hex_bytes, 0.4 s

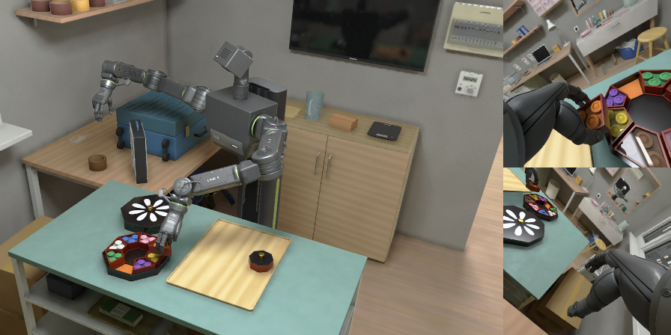R -568 841 1930, 0 100 0, -32 0 -95, 70, tips 13 -2 105, 20 80 105, 5 81 106, -8 34 55, -18 33 50. L -238 1044 1343, -19 98 -1, 18 5 98, 49, tips 13 -8 104, 20 -70 105, 5 -70 105, -8 -36 47, -18 -35 43. Base. Camera 1143, 3 48 88, 100 -6 0

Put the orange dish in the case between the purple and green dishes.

800800800800800800227800800800800800800800800800800800800800800800B8B6039157C180F93192C800800800800800800800800800800800800800800800800800800
